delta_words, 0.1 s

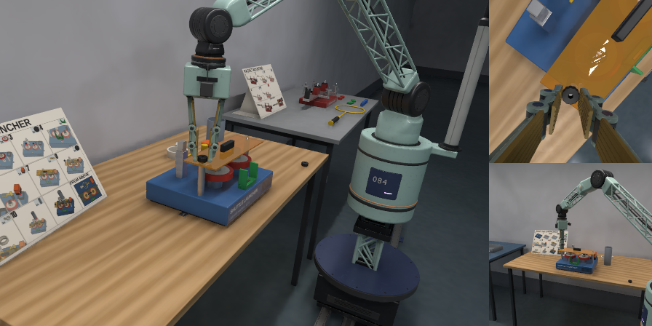R -82 374 1029, 0 100 -1, 100 0 7, 28. Base. Camera 570, 3 36 93, 100 -9 0

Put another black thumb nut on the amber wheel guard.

R right 2 away 2 cw 21 close 28 B500500500
